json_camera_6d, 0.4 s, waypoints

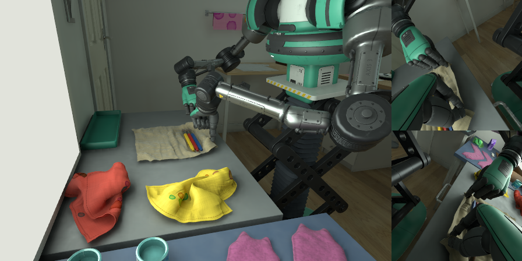R 18 -38 915, 13 90 43, 22 39 -89, 0, tips 16 39 125, 19 53 126, 6 45 62, -10 43 56, -22 42 51. L 52 20 782, 13 90 42, 22 39 -89, 0, tips 15 -38 125, 18 -51 126, 7 -45 63, -10 -43 56, -22 -42 51. Base. Camera 1089, 2 -92 -39
{"right": {"position": [0.018, -0.038, 0.915], "rotation": [0.966, -0.210, 0.151, 0.225, 0.392, -0.892], "gripper": 0.000, "thumb": [0.016, 0.039, 0.125], "index": [0.019, 0.053, 0.126], "middle": [0.006, 0.045, 0.062], "ring": [-0.010, 0.043, 0.056], "little": [-0.022, 0.042, 0.051]}, "left": {"position": [0.052, 0.020, 0.782], "rotation": [0.967, -0.211, 0.143, 0.217, 0.391, -0.894], "gripper": 0.000, "thumb": [0.015, -0.038, 0.125], "index": [0.018, -0.051, 0.126], "middle": [0.007, -0.045, 0.063], "ring": [-0.010, -0.043, 0.056], "little": [-0.022, -0.042, 0.051]}, "base": [0.000, 0.000, 0.000]}

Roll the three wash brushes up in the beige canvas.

{"right": {"position": [0.003, -0.046, 0.910], "rotation": [0.946, -0.307, 0.104, 0.227, 0.396, -0.890], "gripper": 0.000, "thumb": [0.017, 0.057, 0.119], "index": [0.019, 0.036, 0.119], "middle": [0.006, 0.044, 0.063], "ring": [-0.011, 0.043, 0.056], "little": [-0.021, 0.041, 0.051]}, "left": {"position": [0.037, 0.013, 0.776], "rotation": [0.948, -0.303, 0.099, 0.218, 0.389, -0.895], "gripper": 0.000, "thumb": [0.017, -0.057, 0.118], "index": [0.020, -0.034, 0.119], "middle": [0.007, -0.044, 0.063], "ring": [-0.010, -0.042, 0.056], "little": [-0.021, -0.042, 0.051]}, "base": [0.000, 0.000, 0.000]}
